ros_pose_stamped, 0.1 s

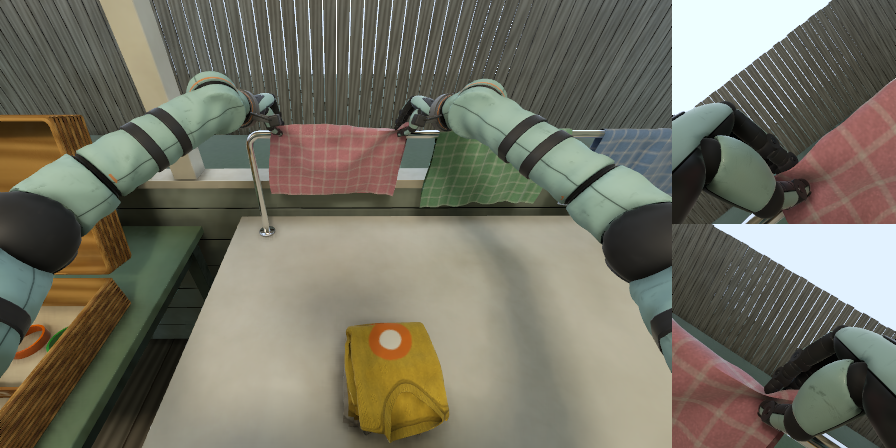R 778 -148 1155, 45 37 -81, 86 5 50, 7, tips 14 29 103, 18 46 105, 3 51 108. L 777 128 1159, 48 -25 -84, -86 6 -51, 3, tips 13 -27 103, 18 -40 105, 4 -47 108. Base. Head 0 32. Camera 154 0 1381, 78 0 -63, 0 -100 0
right_pose: {position: {x: 0.7779, y: -0.1476, z: 1.1550}, orientation: {x: 0.618, y: 0.724, z: 0.302, w: 0.054}}
right_gripper: {position: 0.0066}
right_thumb: {thumb_x: 0.0140, thumb_y: 0.0293, thumb_z: 0.1029}
right_index: {index_x: 0.0181, index_y: 0.0459, index_z: 0.1045}
right_middle: {middle_x: 0.0026, middle_y: 0.0512, middle_z: 0.1083}
left_pose: {position: {x: 0.7766, y: 0.1277, z: 1.1588}, orientation: {x: -0.634, y: 0.720, z: -0.261, w: 0.104}}
left_gripper: {position: 0.0034}
left_thumb: {thumb_x: 0.0133, thumb_y: -0.0275, thumb_z: 0.1035}
left_index: {index_x: 0.0181, index_y: -0.0401, index_z: 0.1047}
left_middle: {middle_x: 0.0043, middle_y: -0.0469, middle_z: 0.1082}
base: {forward: 0.0000, left: 0.0000, turn_left: 0.000}
head: {pan: 0.000, tilt: 0.551}

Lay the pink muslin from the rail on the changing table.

right_pose: {position: {x: 0.7738, y: -0.1476, z: 1.1567}, orientation: {x: 0.618, y: 0.725, z: 0.300, w: 0.053}}
right_gripper: {position: 0.0000}
right_thumb: {thumb_x: 0.0141, thumb_y: 0.0357, thumb_z: 0.1009}
right_index: {index_x: 0.0171, index_y: 0.0422, index_z: 0.1029}
right_middle: {middle_x: 0.0038, middle_y: 0.0400, middle_z: 0.1035}
left_pose: {position: {x: 0.7731, y: 0.1287, z: 1.1566}, orientation: {x: -0.634, y: 0.722, z: -0.258, w: 0.102}}
left_gripper: {position: 0.0000}
left_thumb: {thumb_x: 0.0136, thumb_y: -0.0345, thumb_z: 0.1020}
left_index: {index_x: 0.0169, index_y: -0.0352, index_z: 0.1028}
left_middle: {middle_x: 0.0041, middle_y: -0.0367, middle_z: 0.1032}
base: {forward: -0.0007, left: 0.0000, turn_left: 0.000}
head: {pan: 0.000, tilt: 0.553}
